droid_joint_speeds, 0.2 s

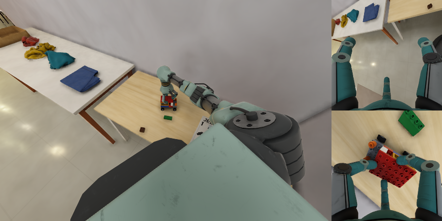R joints 45 32 -37 61 81 -118 -3, 542 -386 98, -7 -11 -99, 60 79 -13, 56, tips 0 -33 138, 36 10 138, -35 12 139. L joints -30 68 74 122 -109 105 -142, 343 466 496, 66 -35 -66, -56 -82 -12, 142, tips 0 82 147, 71 -41 147, -71 -41 147. Torso joints 472. Base. Head -35 55. Camera 77 -35 758, 47 -33 -81, -57 -82 0

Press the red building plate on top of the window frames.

[-0.09, 0.17, 0.13, 0.37, 0.24, -0.07, 0.09, 0.71, 0.000, -0.025, 0.011, 0.056, 0.003, 0.009, -0.047, 0.002, 0.005, -0.01, -0.02, 0.03, -0.02, 0.00, 0.02, -0.05, 0.00, 0.000, 0.000, 0.000, 0.000, 0.000, 0.000, 0.000, 0.000, 0.000, 0.001, 0.000, 0.000, 0.00, 0.00, 0.00]
